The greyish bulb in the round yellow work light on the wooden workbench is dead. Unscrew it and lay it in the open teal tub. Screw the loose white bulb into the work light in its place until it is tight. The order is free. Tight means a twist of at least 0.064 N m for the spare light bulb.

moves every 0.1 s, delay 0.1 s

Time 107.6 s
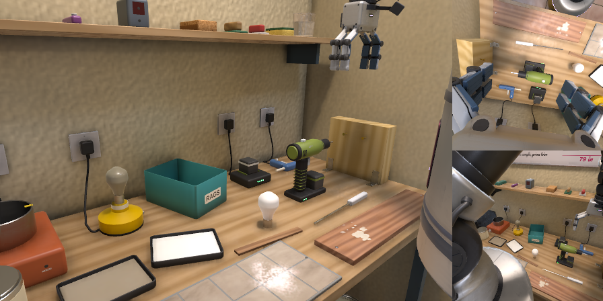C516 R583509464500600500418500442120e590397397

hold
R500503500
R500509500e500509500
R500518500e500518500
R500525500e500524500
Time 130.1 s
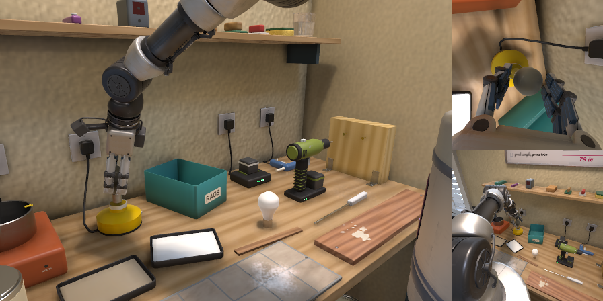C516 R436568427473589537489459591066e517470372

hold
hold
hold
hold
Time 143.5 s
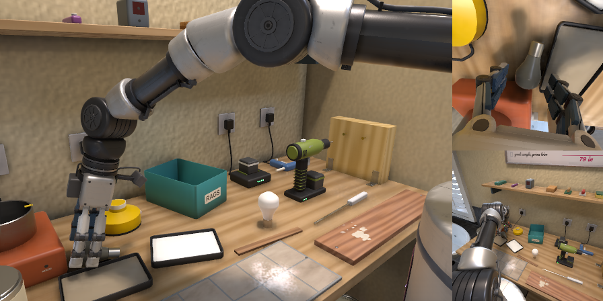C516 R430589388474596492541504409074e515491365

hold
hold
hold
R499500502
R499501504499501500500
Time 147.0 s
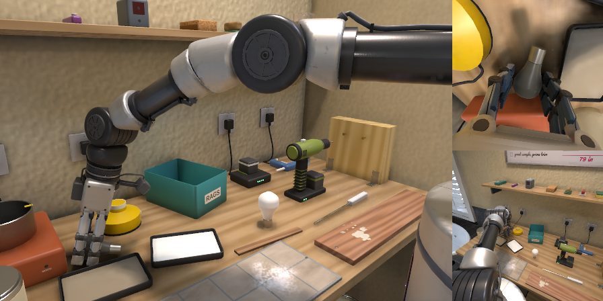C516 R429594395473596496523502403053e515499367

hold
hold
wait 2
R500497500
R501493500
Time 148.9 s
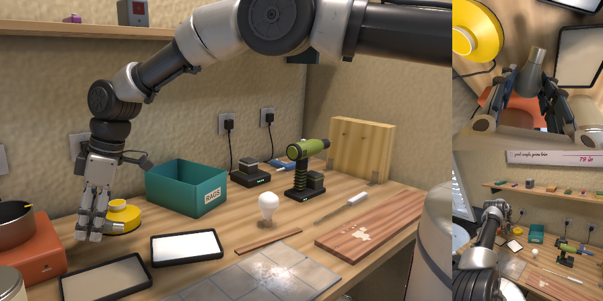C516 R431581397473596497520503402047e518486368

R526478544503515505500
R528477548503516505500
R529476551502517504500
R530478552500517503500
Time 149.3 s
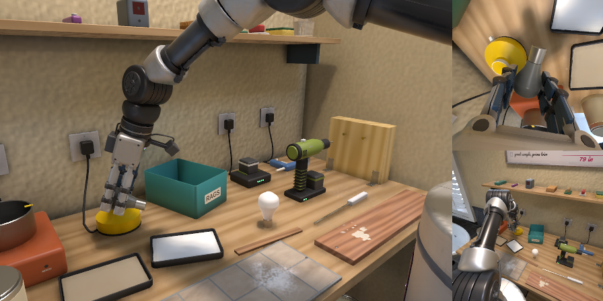C516 R442573414466594507501508400047e525472374

R531484552499517502500
R531490553499517501500
R532495555498517499500
R532498554497516498500
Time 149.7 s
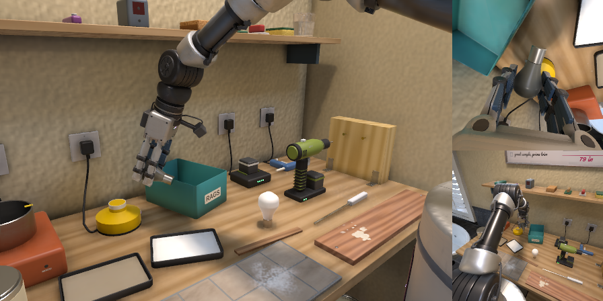C516 R455566435465593514477506403047e533467382

R531504554496517496500
R528513549496517495500
R519533534497514495500
R510550518498511497500
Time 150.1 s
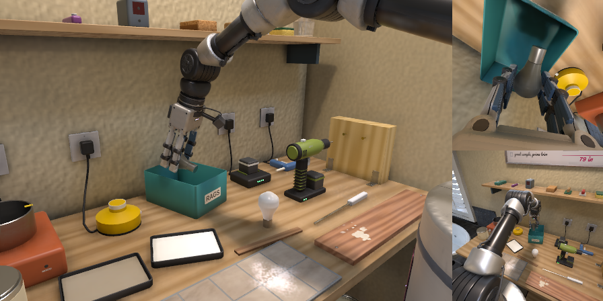C516 R468567457473595516455502411047e538475392

R503553506499506498500
R500545501
R500530499
R499519499
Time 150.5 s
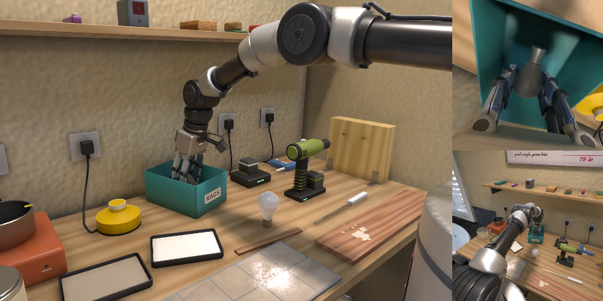C516 R471587462479596516446502416047e536493396

R499509500
R500506499
hold
R500501500
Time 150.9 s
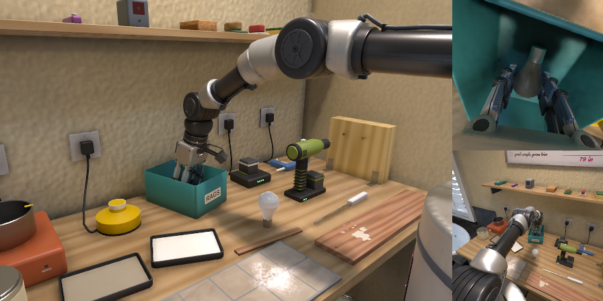C516 R471593461478596516446502416047e536497396

hold
hold
hold
R500501500500500500514
hold
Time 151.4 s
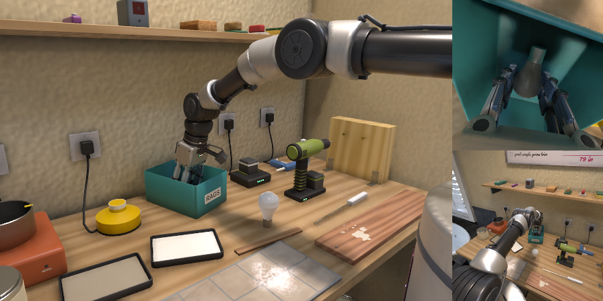C516 R471593461478596516446502416047e536497396

hold
hold
hold
hold
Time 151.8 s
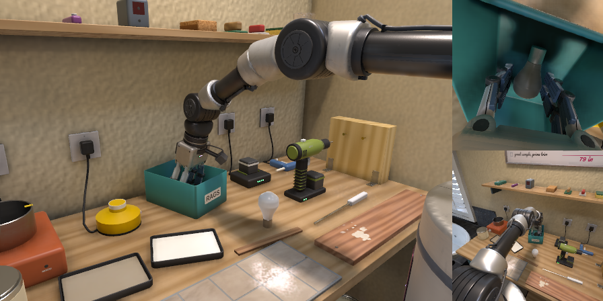C516 R471593461478596516446502416061e536497396

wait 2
R500496500
R501492499
R502481498
R504470497
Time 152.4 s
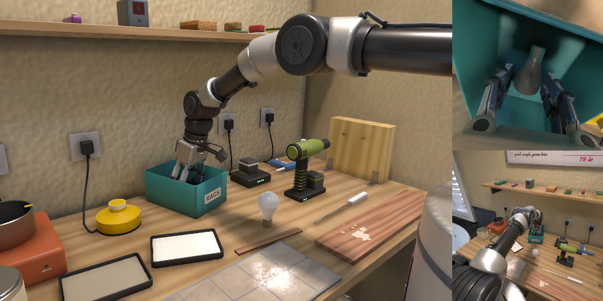C516 R471591461478596516446502416061e536496396

R506454495500501500500
R511446492499502501540
R519449487498506503540
R529458481497509505540
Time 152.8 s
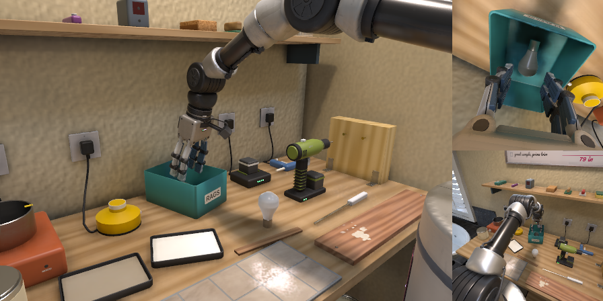C516 R474572458477596517444501417063e539478394

R538469476497511507540
R544475472496513509539
R548478470495514509500
R550479468494514509500
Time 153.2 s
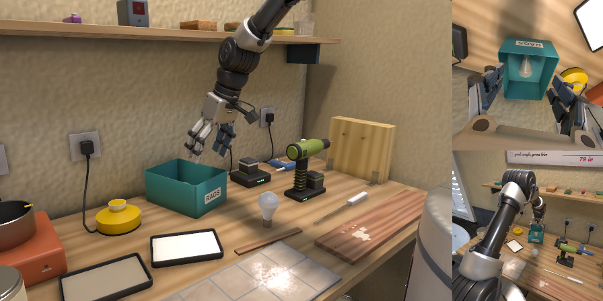C516 R490559448469593517431490428095e550453387

R552482469494514509500
R554487470493514509500
R552495475493513508500
R550504479493512508500
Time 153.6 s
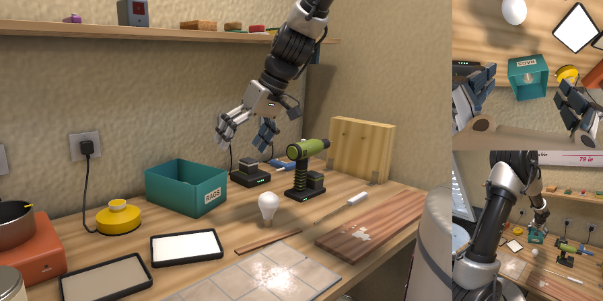C516 R511552435460590518421475444112e565435378

R544514482494511508500
R537521485494510507500
R522528489495509506500
R509531493496507505500
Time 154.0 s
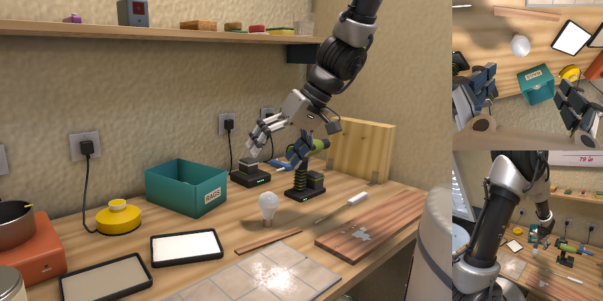C516 R528558428453586517417462460112e575431378

R501525496497505503500
R499515498
R499506499
hold
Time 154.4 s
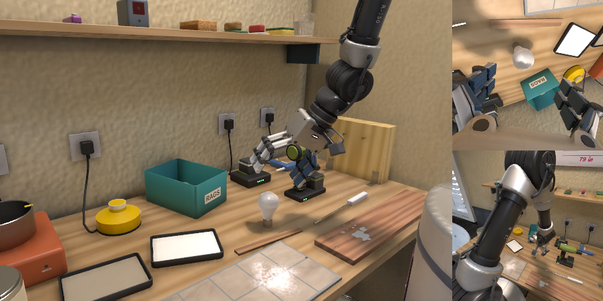C516 R529566426450585517416458466112e574436385

hold
R500500500
hold
R499503500
R498508499
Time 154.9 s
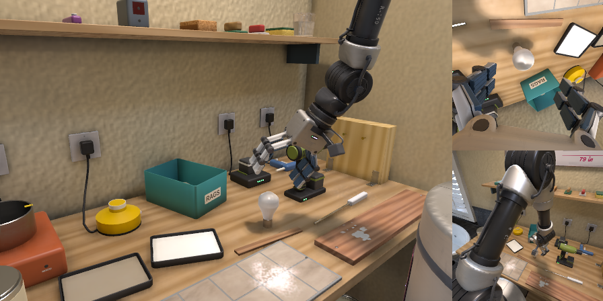C516 R529567426450585517416458466112e574437385

R496518498
R495529498
R494533497
R495529497
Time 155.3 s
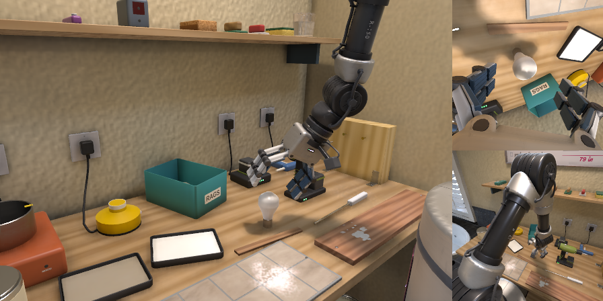C516 R527576426450585517416458466112e571442389

R496520498
R498512499
R499505500
hold
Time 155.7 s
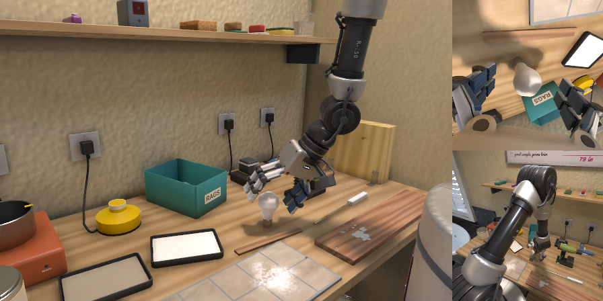C516 R525583425450585517416458466112e567449395

R500500500
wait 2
R500501500500500500460
R500502500500500500460
R500501500500500500460
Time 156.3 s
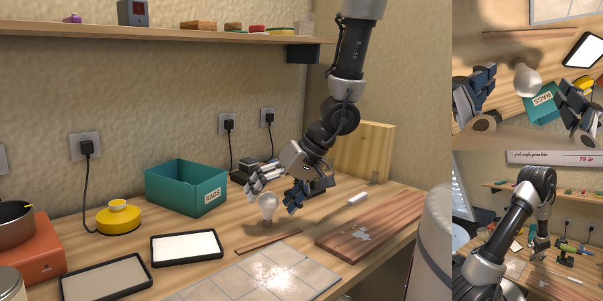C516 R525584425450585517416458466109e566449395

R500500500500500500460
R500500500500500500460
R500500500500500500460
R500500500500500500466
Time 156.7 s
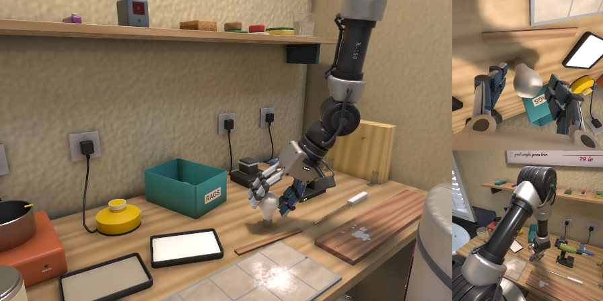C516 R525584425450585517416458466075e566450395

hold
hold
hold
hold
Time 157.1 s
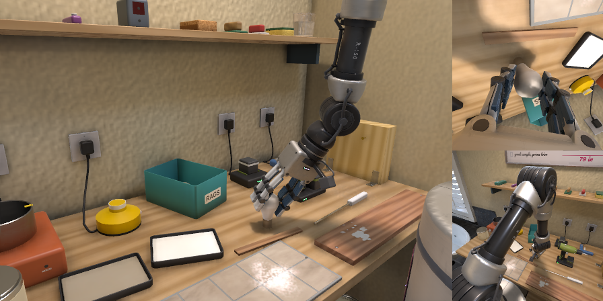C516 R525584425450585517416458466051e566450395

hold
R500500500500500500495
hold
hold
hold
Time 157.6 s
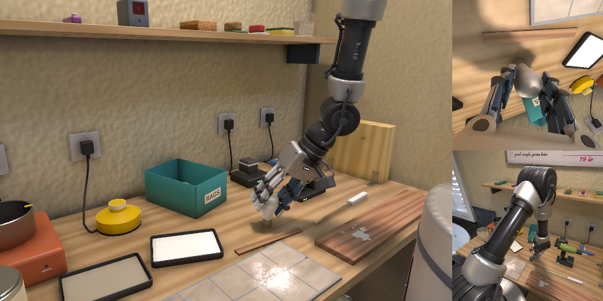C516 R525584425450585517416458466050e566450395

hold
R500498500
R500494500
R500488500
R500483500
R500482500
